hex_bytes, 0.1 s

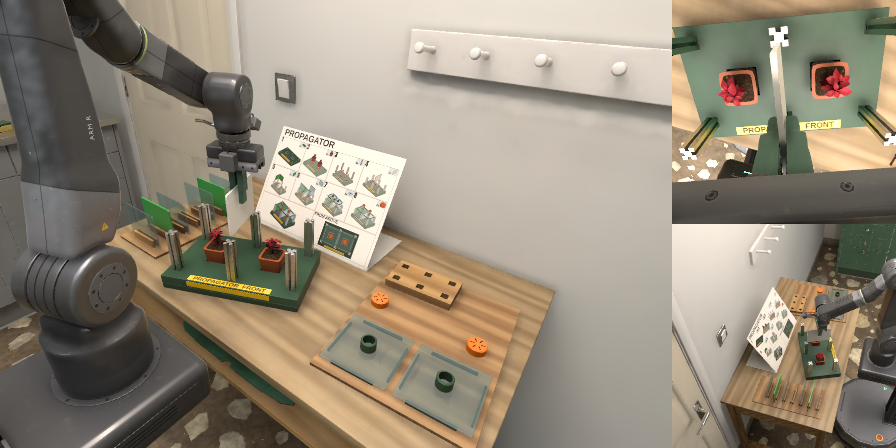R -200 388 784, 0 100 0, 98 0 -22, 3. Base. Camera 600, 2 50 87, 100 -4 0

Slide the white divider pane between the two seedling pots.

7FD80B828800800800FFF800800800
